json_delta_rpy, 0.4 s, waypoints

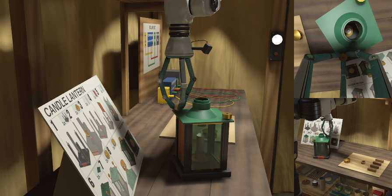R 609 49 181, 0 0 -100, 64 77 0, 18, tips 0 -16 198, 14 7 199, -12 8 199. Camera 513 934 402, 21 -95 -22, -98 -21 0

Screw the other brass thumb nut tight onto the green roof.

{"arm": {"position": {"x": -0.3, "y": 1.3, "z": -0.1}, "rotation": {"roll": 0.2, "pitch": 0.0, "yaw": -27.4}, "grip": 0.14, "thumb": {"thumb_x": 0.0, "thumb_y": 25.6, "thumb_z": -9.9}, "index": {"index_x": -34.5, "index_y": -16.4, "index_z": -17.0}, "middle": {"middle_x": 31.5, "middle_y": -17.8, "middle_z": -16.0}}}
